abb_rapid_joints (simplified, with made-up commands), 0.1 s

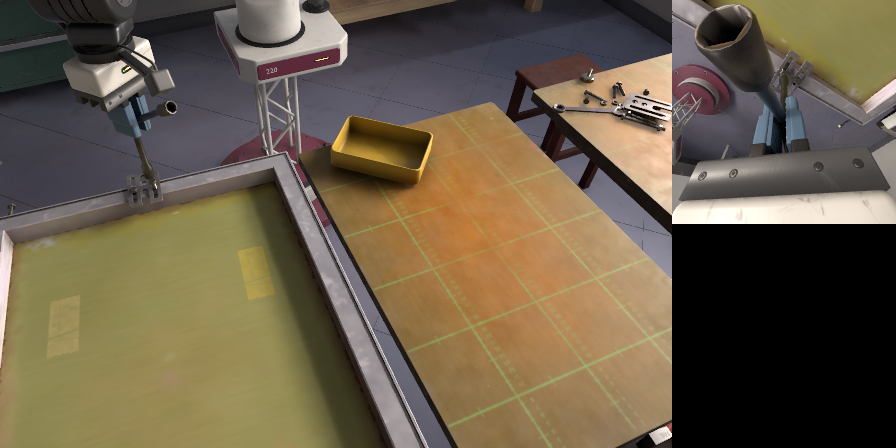R joints 27 21 12 82 2 61 -68, 866 -431 149, 8 0 -100, 64 -77 5, 9. Camera 1507 -395 602, -61 25 -75, 38 92 0
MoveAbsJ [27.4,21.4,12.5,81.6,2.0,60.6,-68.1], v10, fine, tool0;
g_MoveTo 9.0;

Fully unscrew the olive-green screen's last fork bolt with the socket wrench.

MoveAbsJ [27.5,21.4,12.6,81.4,2.0,60.9,-44.7], v20, fine, tool0;
g_MoveTo 0.0;
